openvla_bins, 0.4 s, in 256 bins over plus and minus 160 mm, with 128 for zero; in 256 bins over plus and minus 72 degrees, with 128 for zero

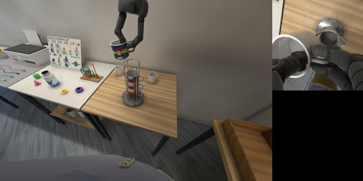R -33 -217 432, -17 67 72, 98 17 8, 0, tips 0 -18 177, 15 -1 169, -15 0 168. Camera 1329, 0 -70 -72

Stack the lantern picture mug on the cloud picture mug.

163 144 124 128 142 141 0 128 128 128 128 128 128 128 128 128
